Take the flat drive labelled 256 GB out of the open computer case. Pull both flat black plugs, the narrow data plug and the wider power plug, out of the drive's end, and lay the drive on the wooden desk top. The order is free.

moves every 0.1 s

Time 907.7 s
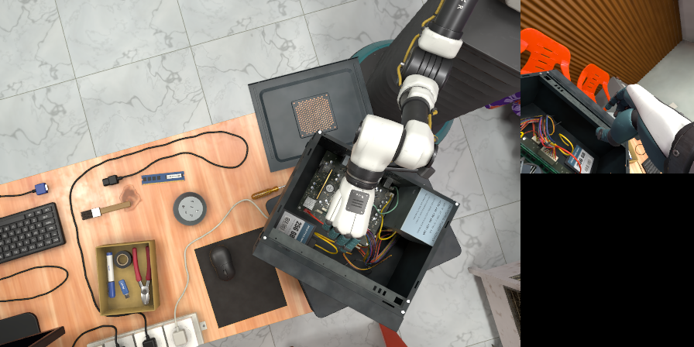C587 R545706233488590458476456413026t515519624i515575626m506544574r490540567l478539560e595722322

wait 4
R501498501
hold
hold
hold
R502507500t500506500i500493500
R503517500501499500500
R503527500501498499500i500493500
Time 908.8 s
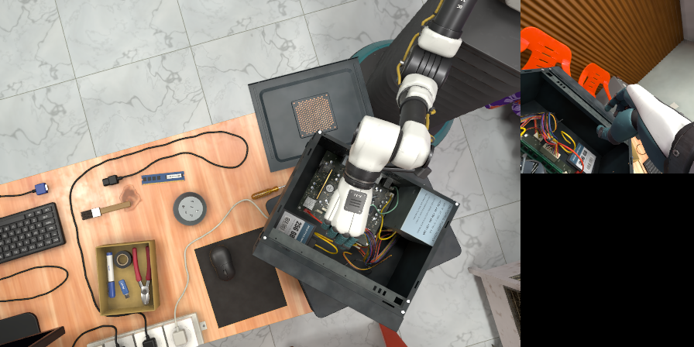C587 R544710233488590458476457413020t515523624i515571626m506544574r490540567l478539560e595724324

R502530500501498500500t500504500i500494499
R502534500501498500500t500504500
R503536499501497500500t500504500
R503537499501497499500t500502499i500497499r500500499
R503535498502498499500t500506498i501492498m500500498r500500497l501500498
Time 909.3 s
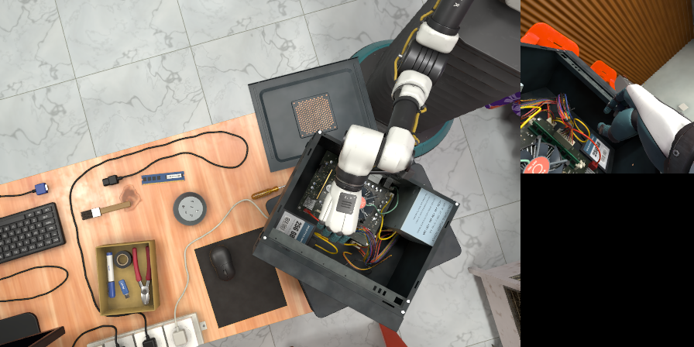C587 R545730233491591460480459411011t515528624i515564625m506544574r490540566l478539560e596730329

R503532495503499500500t500502500i500499500m500499500r500500499l501500500
R503529491503499500500t500505500i500497500m500500499r500500499l500500499
R504525488503499499500t501507499i501495499m500500497r500500497l500500497
R504521487503500499500t499498501i499503501m500501501r500500501l500500501
R503518489504500499500t499495501i499505501m500500502
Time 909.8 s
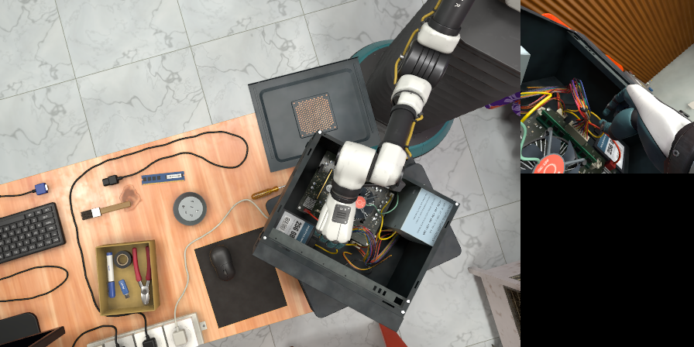C587 R546744228493593465481464409004t515533624i516561625m506544573r490540564l479539558e597730329

R503516493505500500500r500500502l500500502
R502512497506500499500r500500501
R502509501507500499500
R501506502507500499500
R502505502506500499500
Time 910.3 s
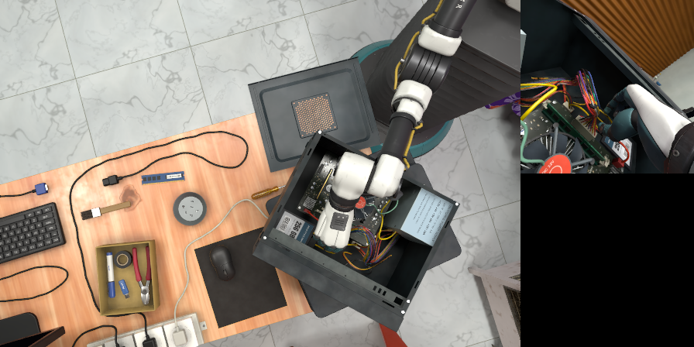C587 R547750227495597476480475405010t515529624i515564625m506543574r490540566l478539559e596727326

R502505502504500499500
R501503501503500499500
R501501501
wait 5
Rt501498500
hold
hold
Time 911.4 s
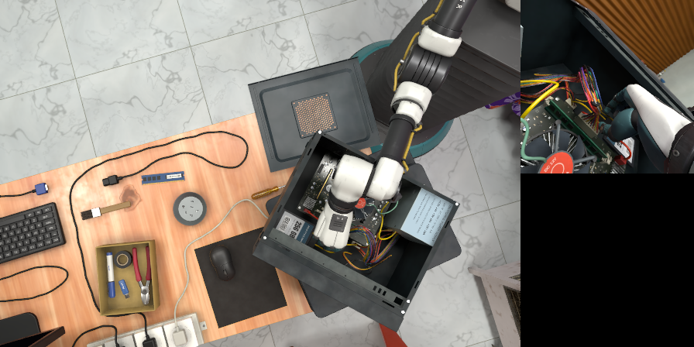C587 R547752228496598479480479404009t515530624i515564625m506543574r490540566l478539559e596726325

R502499501t500503500i500496500
hold
Ri500496500
Rt500503500i500496500
R501498500i500496500
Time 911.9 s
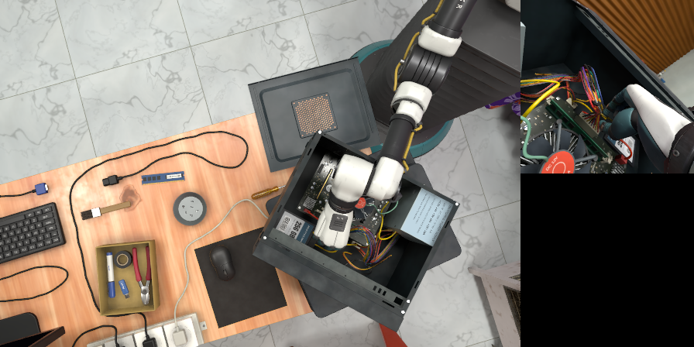C587 R547752228496598479480479404003t515534624i516559625m506543574r490540566l478539559e596726325

Rt500503500i501496500
Rt500503500i501495500
hold
Rt500503500i500495500
Rt500503501i500495500
